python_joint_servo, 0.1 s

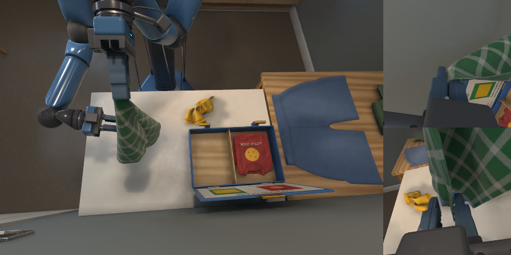R joints 16 12 76 76 -101 -94, 512 -120 271, 8 97 -24, 100 -8 -1, 22. L joints -41 32 125 -37 -100 -75, 563 -36 601, 88 0 -47, -47 0 -88, 6. Torso joints 832. Base. Camera 751 64 947, -31 9 -95, 6 100 7
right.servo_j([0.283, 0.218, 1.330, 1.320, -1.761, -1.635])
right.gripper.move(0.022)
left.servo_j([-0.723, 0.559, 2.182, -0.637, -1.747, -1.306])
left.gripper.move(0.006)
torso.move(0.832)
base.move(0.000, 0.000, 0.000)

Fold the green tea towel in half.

left.gripper.move(0.003)
